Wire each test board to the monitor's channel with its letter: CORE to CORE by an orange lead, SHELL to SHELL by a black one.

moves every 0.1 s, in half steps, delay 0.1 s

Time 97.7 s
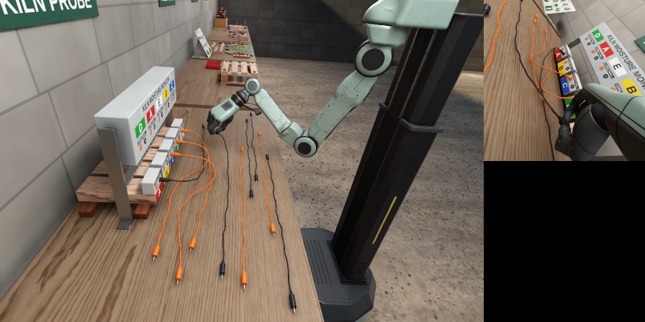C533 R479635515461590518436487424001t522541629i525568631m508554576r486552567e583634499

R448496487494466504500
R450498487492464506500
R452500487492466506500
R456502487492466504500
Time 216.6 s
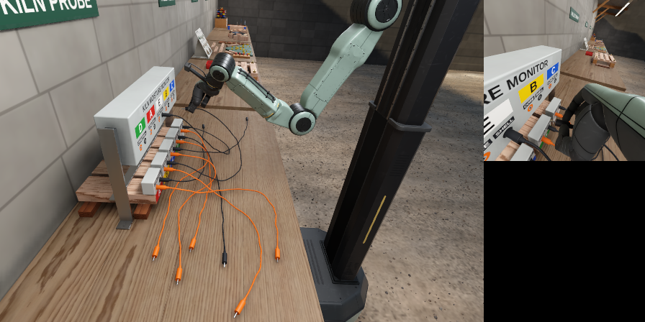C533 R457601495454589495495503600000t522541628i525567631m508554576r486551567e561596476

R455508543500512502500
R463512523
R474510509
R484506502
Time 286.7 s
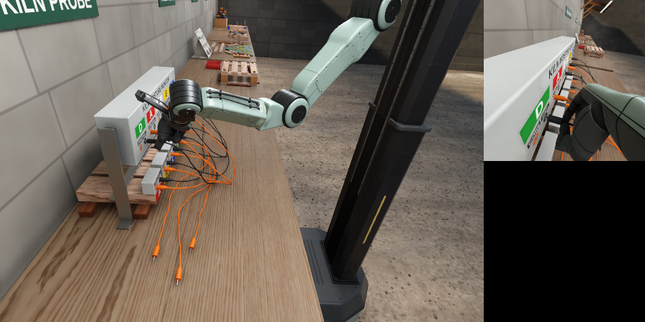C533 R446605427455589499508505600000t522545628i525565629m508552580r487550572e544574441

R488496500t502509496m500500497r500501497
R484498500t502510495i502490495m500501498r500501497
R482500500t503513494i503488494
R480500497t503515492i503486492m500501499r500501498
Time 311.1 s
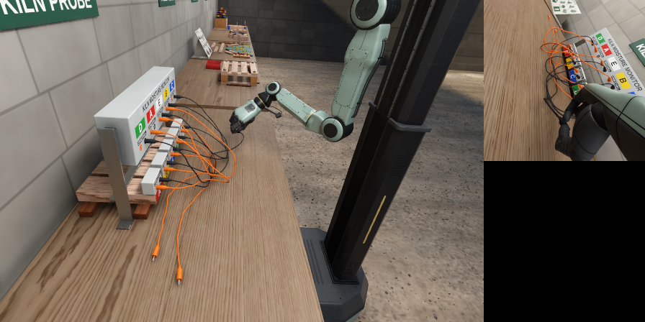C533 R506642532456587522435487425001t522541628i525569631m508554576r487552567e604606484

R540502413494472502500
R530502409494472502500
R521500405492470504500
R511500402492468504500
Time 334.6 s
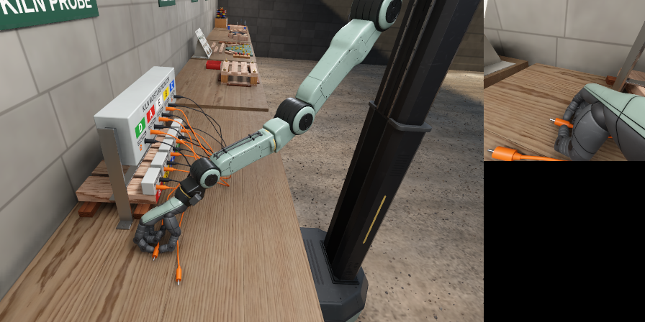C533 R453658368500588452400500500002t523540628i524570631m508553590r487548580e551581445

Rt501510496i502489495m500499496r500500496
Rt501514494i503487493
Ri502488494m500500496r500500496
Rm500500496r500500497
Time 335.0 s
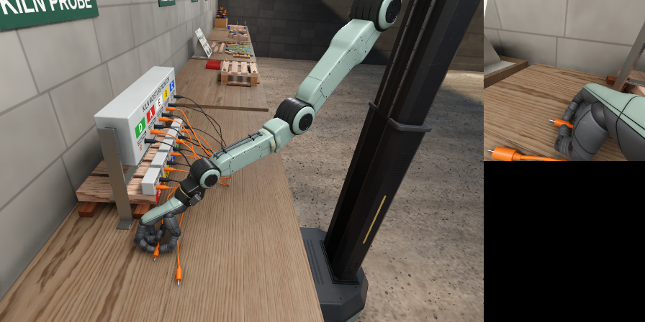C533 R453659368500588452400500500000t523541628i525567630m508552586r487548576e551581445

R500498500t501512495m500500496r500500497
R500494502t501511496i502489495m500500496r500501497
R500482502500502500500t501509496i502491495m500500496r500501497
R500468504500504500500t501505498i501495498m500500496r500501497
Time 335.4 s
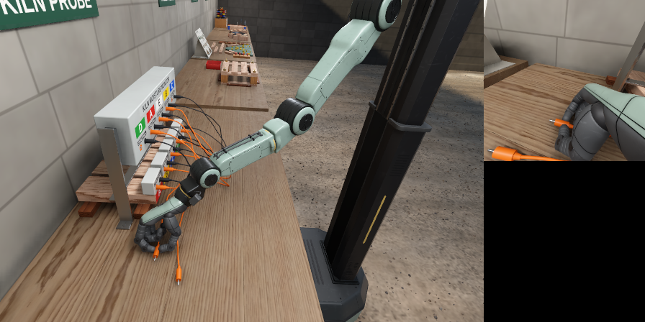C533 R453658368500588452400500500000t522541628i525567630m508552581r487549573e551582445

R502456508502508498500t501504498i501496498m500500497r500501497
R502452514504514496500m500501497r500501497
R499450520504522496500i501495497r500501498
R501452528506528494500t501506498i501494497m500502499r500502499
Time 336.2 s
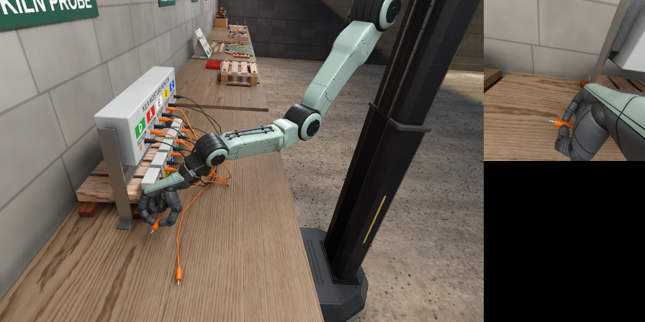C533 R453639377491591458404504529001t523541628i525567631m508554576r487552568e558587447

R501454536508536498500
R501456536508534500500t501511496i501490495
R501456534508534500500t501511495
R501458534508536500500
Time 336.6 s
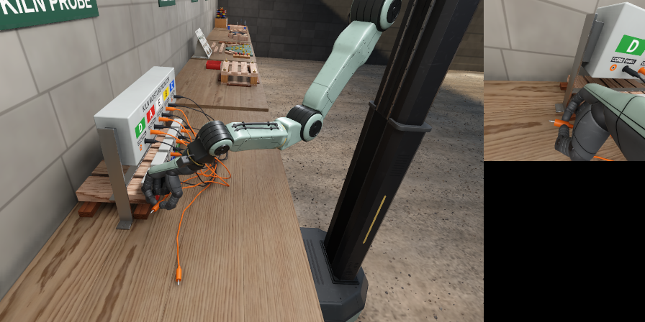C533 R453629386482593467415503553000t522541628i525567631m508554576r487552568e559587445

R499458536508536502500
R499460534508534502500
R499462534506534502500
R499462534506534504500
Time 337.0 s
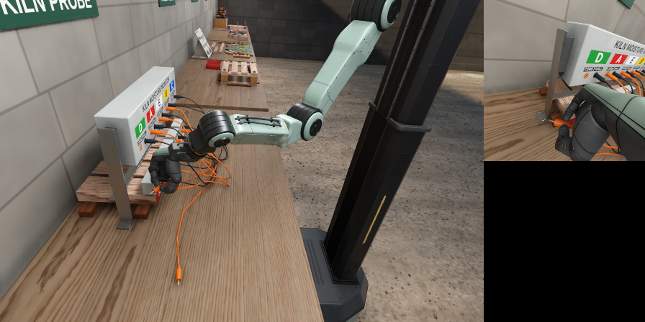C533 R453620394473594477432499574000t522541628i525567631m508554576r487552568e557584441

R499462534508534504500
R499466534506534504500
R499466532506534506500
R499468534506534508500
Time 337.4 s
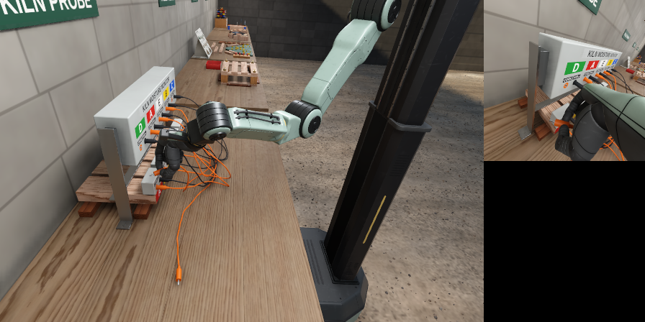C533 R453612402465593488453494588000t522541628i525567631m508554576r487552568e554580438

R497470532506534508500
R497472532506534508500
R497474530506534508500
R497478530506532508500t502510496i502491495
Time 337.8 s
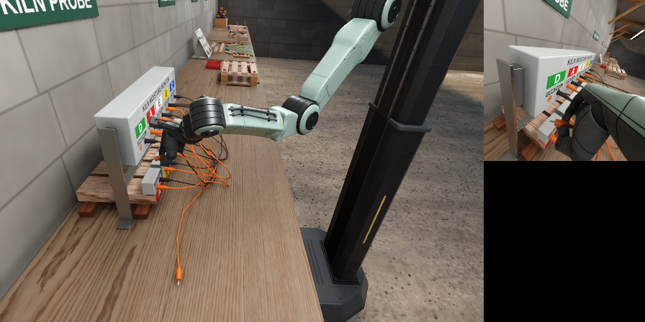C533 R452605410458591502478488597000t522541628i525567631m508554576r487552568e551576434

R491484528504528508500t502511495i502490494
R485492522502524508500t501507497i501492496m500500499r500500499
R482502514502516504500t501505498i501495497
R478508507502510502500
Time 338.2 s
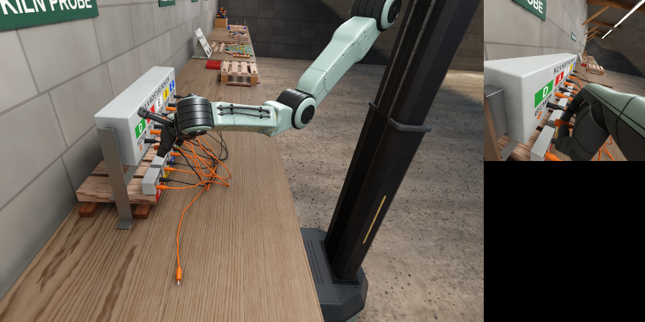C533 R450602416454588514501485599000t522541629i525567631m508554576r487552568e546570432

R482510504
R488506502i501494497
R494502500
hold
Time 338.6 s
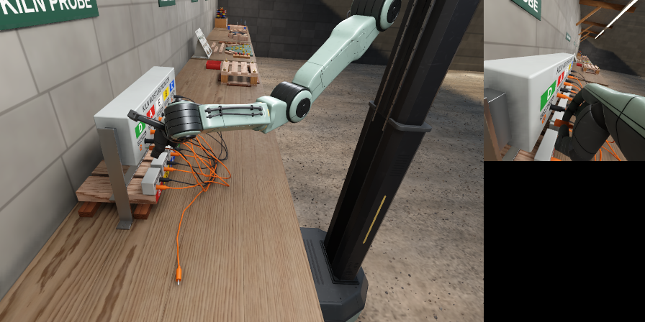C533 R446604417454587517506484599001t522541629i525567631m508554575r487552567e542565431

hold
hold
hold
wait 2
R496500500500500502500t501507497i501493497m500500501
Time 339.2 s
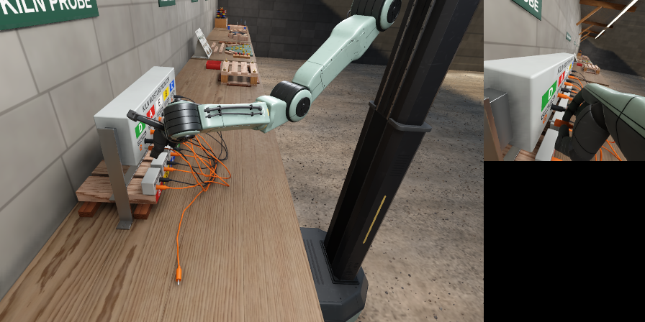C533 R446604417454587517505484599001t522541629i525567631m508554575r487552567e542565430

R492502500498502502500
R490500500i501493496
R490500500
R488500502
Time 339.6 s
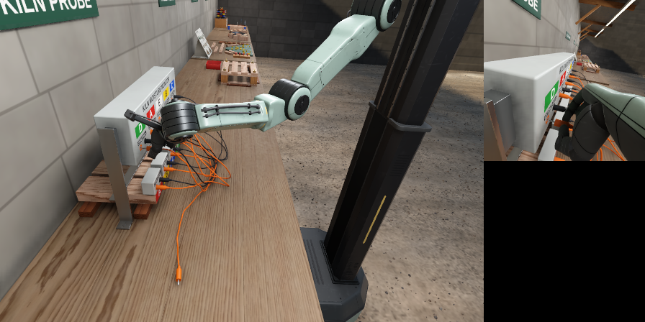C533 R444604417453587516506485599001t522541629i525567631m508554576r487552567e541563430

R488498502
hold
R498500500
Rt502509496i502492496
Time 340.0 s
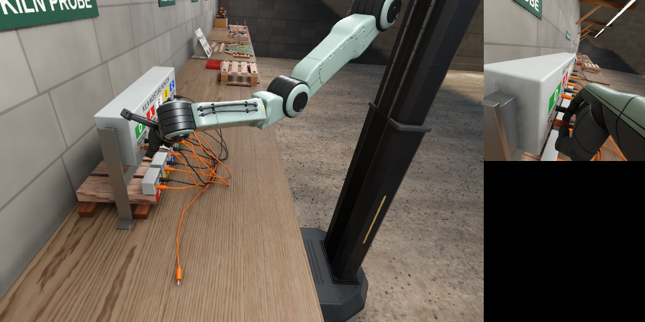C533 R443604417453587516506485599001t522541629i525567631m508554576r487552567e539561430

Rt502508497
Rt502509496i502491495
Rt502511495i502490494
Rt502514493i502486492r500500501
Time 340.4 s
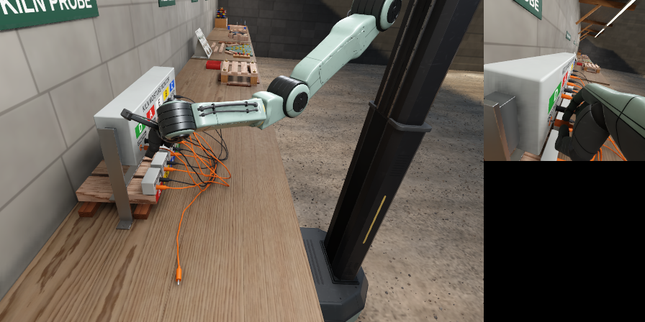C533 R443604417453587516506485599000t522541629i525567631m508554576r487552567e539561430

Rt503522488i503480487
R496498498t504525485i504476483
R494498498t504526485
hold
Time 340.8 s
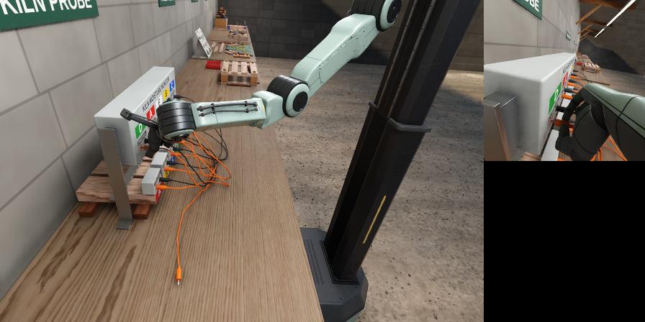C533 R442604417453587516506485599000t522542628i525567631m508554576r487552568e539561430

hold
hold
R494500502
R490500500
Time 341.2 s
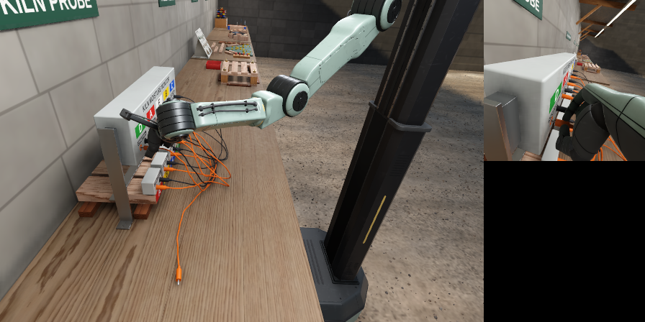C533 R442604417453587516506485599000t521542629i524567631m508554576r487552568e539560429

R488500500
R490500502
hold
hold
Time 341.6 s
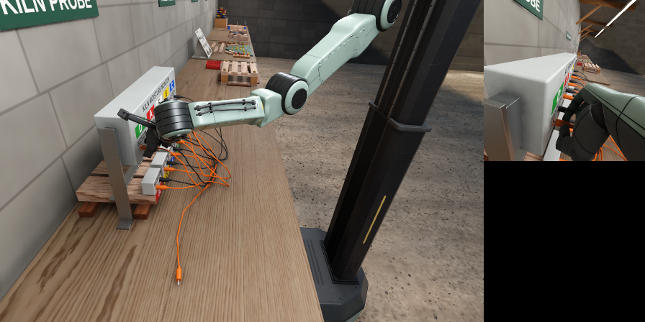C533 R441603417453587516506485599000t521542629i524567631m508554576r487552568e538559429

hold
R492500500t503514493i503486492
Rt501500500i500499500
R490500502t500499500i500501500
R494502500t500499500
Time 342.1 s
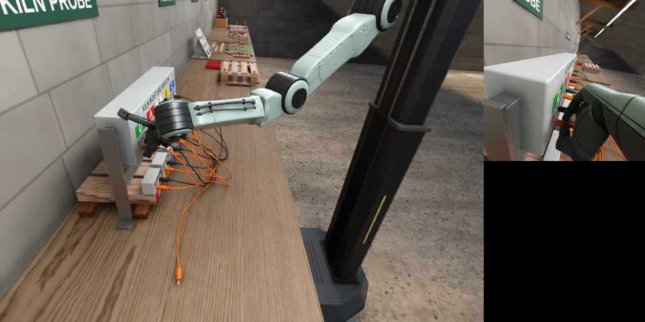C533 R441603417453587516506485599000t521542629i525567631m508554576r487552568e538558429

R508506500t500499500i500501500
R524506501t502505499i501496498m499498513r500496512
R532508503t502513494i502488493m500498510r500497509
R528508503t503521489i504481488m500499505r500499504
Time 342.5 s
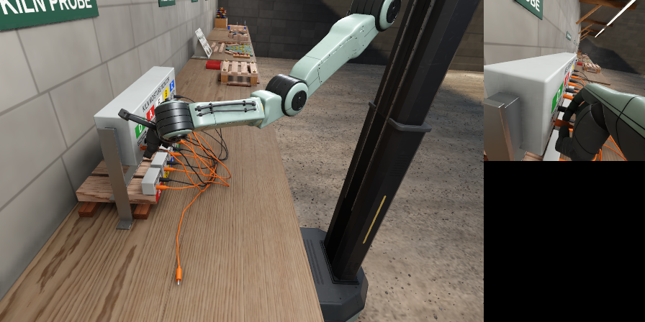C533 R442604417453587516506485599001t522540629i525569631m508553579r487551570e539561430

R516508500t502522488i504480487m500500496r500500497
R504502500t503520488i504482489m500500496r500500497
R500498500t503520489m500500496r500500497
R498498500m500500496r500501497
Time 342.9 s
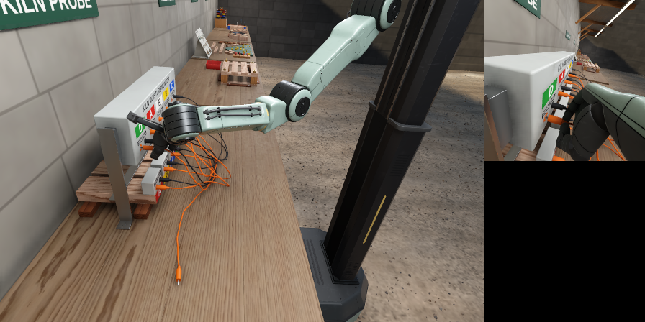C533 R446605417453587516506485599000t522545628i525564629m508552582r487549574e542565431

R494496500t503516491i503485491r500501497
R488496500t502512494i502488494m500500497r500501497
R484498500t503514493i503486493m500501497r500501497
R482498498t503516491i502484490
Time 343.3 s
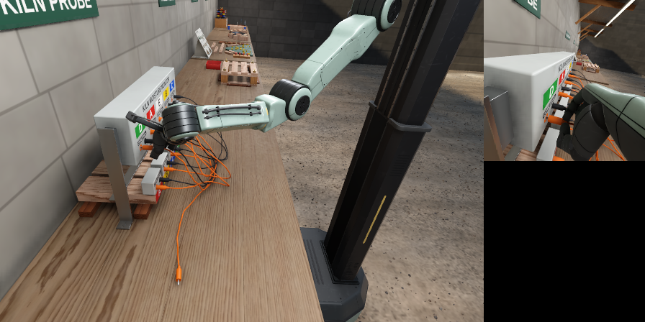C533 R445605417454587517507485599000t522545628i527565630m508552578r487550570e541563430

R476498495t503518490i500482489m500502499r500501498
R476502497t505520488i504480487
R474502499
R474500499t505519489
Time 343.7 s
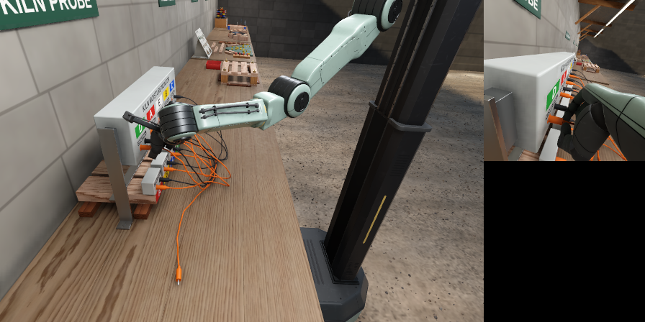C533 R443605417453587517507485599000t520546627i525565630m508554576r487551567e539561429

R468500499i504481488
R464500499
hold
hold
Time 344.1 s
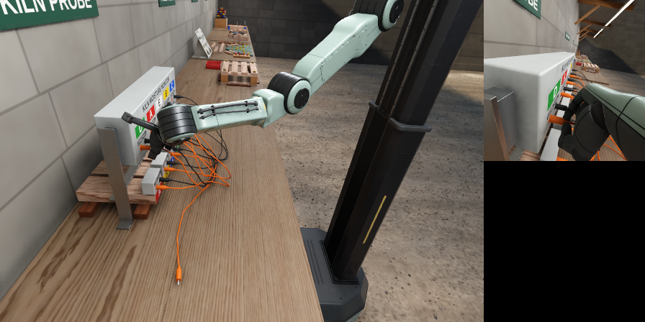C533 R443605417453587517507484598000t519547626i525565629m508554576r487551567e538559429

R474498499
R482498500t505512494i503487493m500499503r500499503
R492500500t503499499i500501498m500498509r500498506
R498498500t503490502i499510501m500498511r500496509
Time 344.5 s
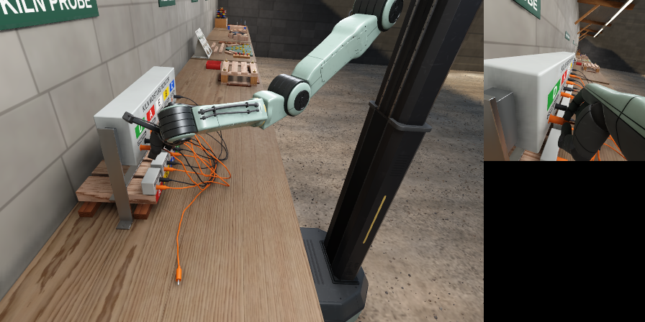C533 R443605417453586517507485599000t519547627i525565629m508554576r487551568e539560429

R502496502t502489503i498512502m500500505r500497508
R504492502t502490502i498511502m500500503r500500507
R508492502t501495501i499509502m500500503r500501504
R508490502t500499500i499506501
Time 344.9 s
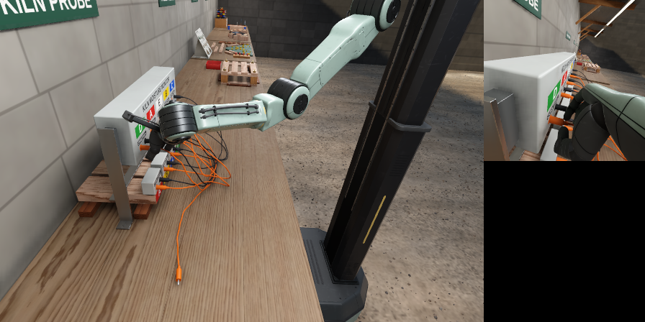C533 R443604417453587517507485599009t522536629i524575630m508553585r487547578e540562430

R512484498500496500500t500501500i500499500m500500503
R516480492500492500500
R518480484500484498500t500501500
R521482477498478498500i500498500
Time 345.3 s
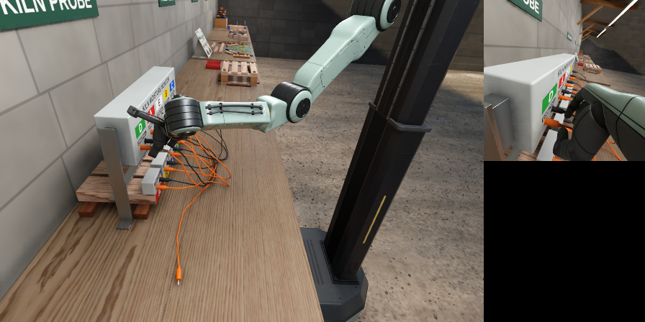C533 R446601416453587515503485599011t523535629i523578631m508552589r487548580e543566431

R521490471498472498500
R521496467498466498500
R521502465498464498500
R521510465496464498500
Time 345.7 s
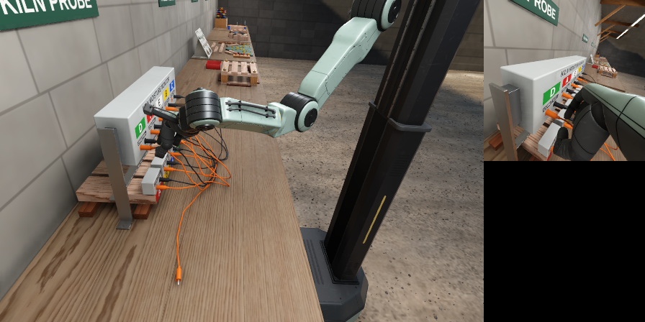C533 R451599409453588503482486597009t523536629i523577631m508552590r487548580e550574433

R519516464496466500500
R521522465498466500500
R521526465498464498500
R521530465496464498500
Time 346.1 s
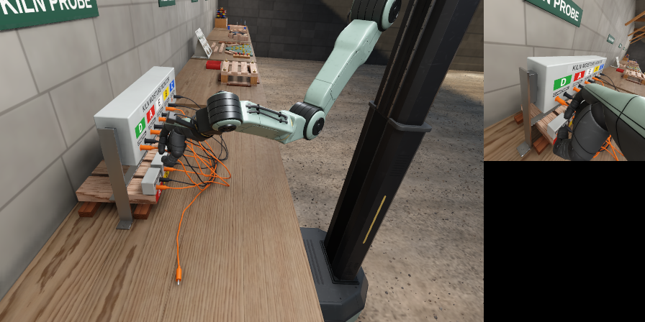C533 R455602401455589489457489589009t523536629i523577631m508552590r487548580e558582437

R521536465496466498500
R521540467498466498500
R519542466498464498500
R517544464496464498500
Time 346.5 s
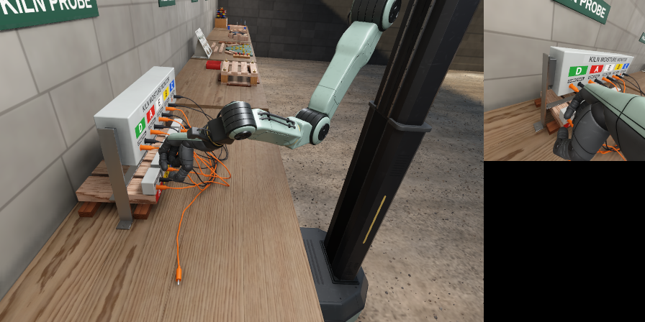C533 R460610392461589476434491575009t523536629i523577631m508552590r487548580e565589442

R517546464496466498500
R517548464496466498500
R517550464496464498500
R515550464496464496500
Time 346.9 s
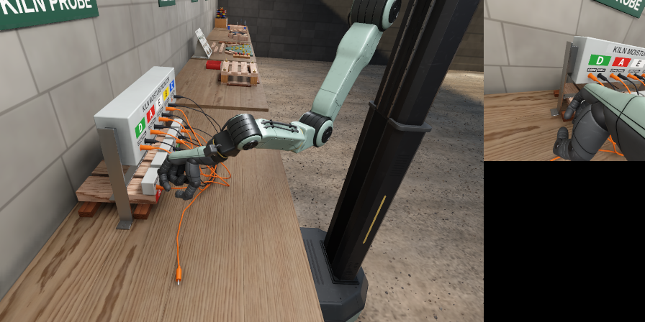C533 R465620383471589465416494554009t523536629i523577631m508552590r487548580e570593447

R513552464496464496500
R511550464496464498500
R511550464496466498500
R509548464496466498500
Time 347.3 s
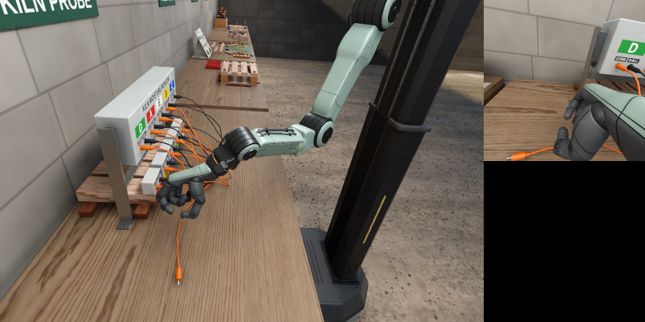C533 R468631375484589457404497529009t523536629i523577631m508552590r487548580e571595451

R507546462496464498500
R505542462498466498500
R503538466498468498500
R501530472496472498500
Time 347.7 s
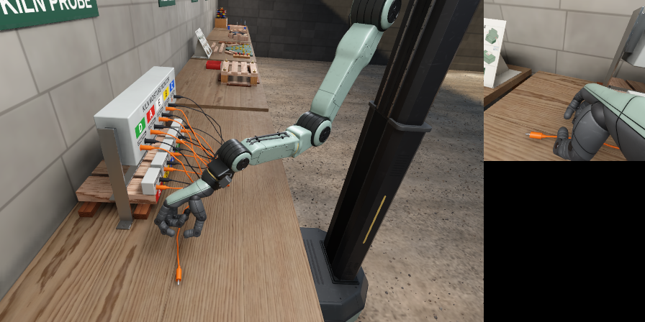C533 R471641366497588453400499503009t523536629i523577631m508552590r487548580e569594451

R501520480498480498500
R500512488498488498500
hold
R500502500
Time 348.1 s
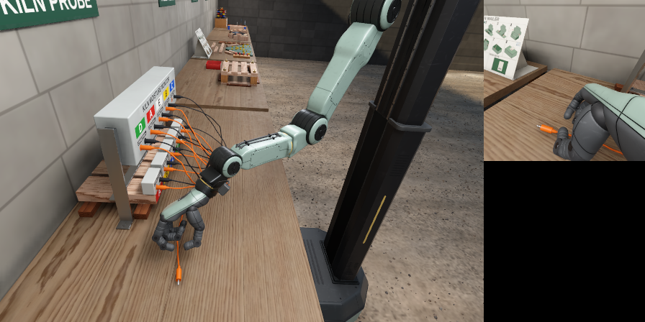C533 R471646361506588452401500487009t523536629i523577631m508552590r487548580e565592449

hold
hold
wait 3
R500508490
R503520478500498500500
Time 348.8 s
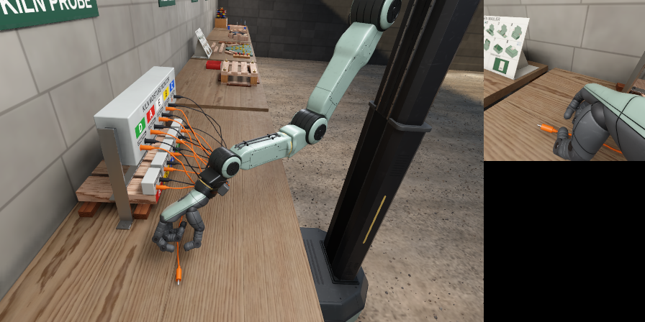C533 R471647361506587452401500487009t523536629i523577631m508552590r487548580e565592449

R503532464500496500500
R503540458
R503540466500498500500
R502534482i500498500
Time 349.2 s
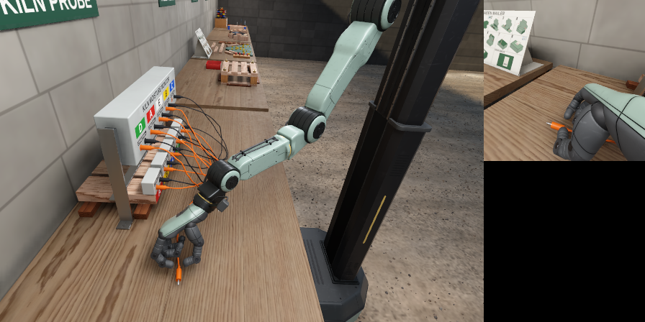C533 R472654353508587452401500485009t523536629i523577631m508552590r487548580e562588444

R502522494t500504500i501495500
R500514498i501495500
R500506500500500502500i501495500
Rt499502500i500495500
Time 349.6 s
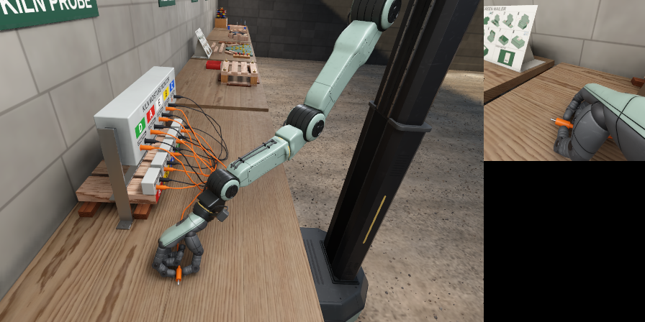C533 R472658351508587452401500484004t523539629i524572631m508552590r487548580e559585441

Ri500495500
Rt499498500i500499499
Rt500503498i501496497m500500498r500500498
Rt500508495i502491494m500499496r500500496
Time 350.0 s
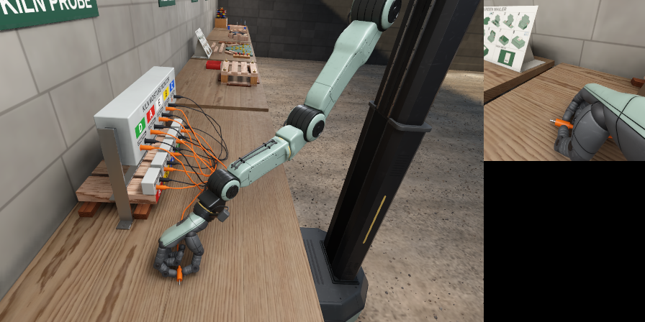C533 R472658351507587452401499484002t523539628i524569631m508552590r487548580e560585441

Rt501514494i503486493
Rm500500496r500500496
Rt500512496i501489495m500500496r500500497
R500498500m500500496r500500497
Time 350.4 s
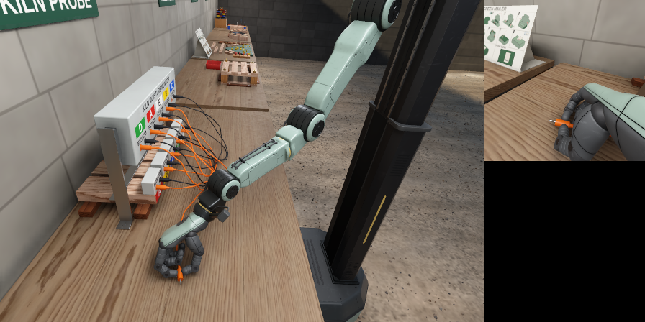C533 R472659351507587452401500484000t523541628i527567630m508552585r487548575e560586441

R500494500t500511495m500500496r500501497
R504480504t501509496i502492496m500500496r500501497
R508468508502504500500t501505498i501495498m500500496r500501497
R520462519502510500500t501504498i501496498r500501497
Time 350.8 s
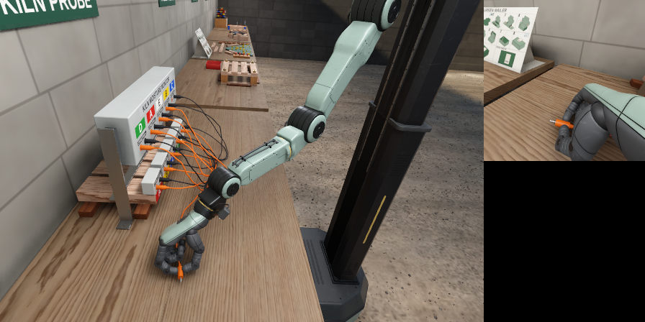C533 R473656352507588452401500485000t522541628i525567630m508552579r487549571e561587442

R533462527502512500500m500501498r500501497
R545464537504516500500t501506497i501495497r500501498
R555468547504522502500t501507497i501494497m500502499r500502499
R563474554504526502500t501508496i501493496m500502499
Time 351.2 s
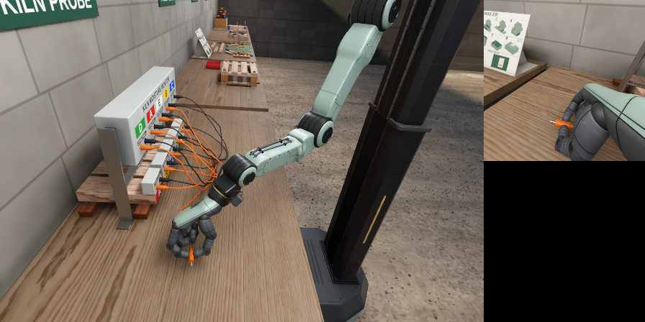C533 R480647359501589454400499496000t522540628i525567630m508553577r487551568e571594448

R570476562506530502500t501509496i501492496
R576478568506530502500t501510495i501491495
R580484572506528500500
R580492572506528500500t502511495i502490495
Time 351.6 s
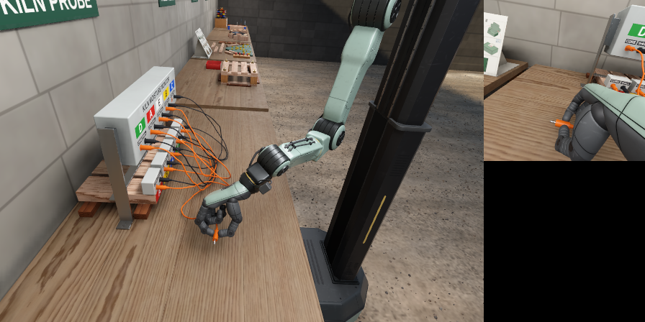C533 R496642373489590458402497518001t522540628i525567630m508554576r487552568e586602459

R576498574506528502500
R570502578506526502500
R556502581506528500500
R540502587506530500500
